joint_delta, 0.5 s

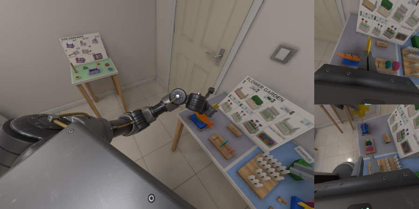R joints 39 76 -43 118 -47 10 -114, 473 -329 273, 37 66 -66, 87 -49 0, 20. L joints 39 8 -35 95 -51 -64 -114, 641 9 220, 66 -37 -65, -48 -88 0, 2. Torso joints 808. Camera 116 42 742, 56 36 -75, 54 -84 0

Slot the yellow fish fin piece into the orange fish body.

R501500500500499500501500 L500545525477505559468498
